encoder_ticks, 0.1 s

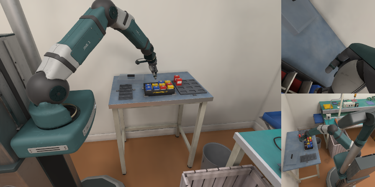R joints -51 48 81 16 -30, 493 525 91, 26 -16 -95, 27 96 -9, 23, tips 15 20 124, 15 73 125, 7 43 74. Torso joints 616. Base. Camera 317 -423 497, 6 87 -49, 100 -9 -3
1470,2589,2972,2230,1706,23,15,20,124,15,73,125,7,43,74,616,0,0,2048

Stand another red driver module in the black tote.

1460,2578,3000,2191,1729,23,15,21,124,15,74,125,7,43,74,616,0,0,2048
